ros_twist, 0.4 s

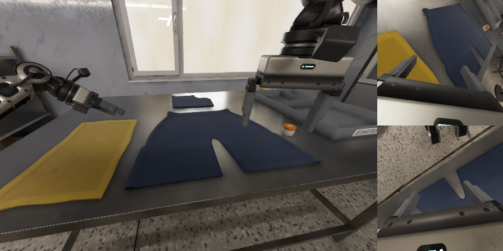R 385 -122 201, 0 0 -100, 0 100 0, 110. L 507 358 133, 47 -60 -65, -54 -78 33, 110. Base. Head 10 30. Camera 129 16 325, 85 15 -50, 17 -98 0

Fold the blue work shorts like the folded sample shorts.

right_twist: {linear: {x: 0.000, y: 0.000, z: 0.000}, angular: {x: 0.00, y: 0.00, z: 0.00}}
right_gripper: {position: 0.110}
left_twist: {linear: {x: 0.155, y: -0.176, z: 0.013}, angular: {x: -0.04, y: 0.30, z: 0.25}}
left_gripper: {position: 0.110}
cmd_vel: {linear: {x: 0.000, y: 0.000}, angular: {z: 0.000}}
head: {pan: 0.00, tilt: 0.00}
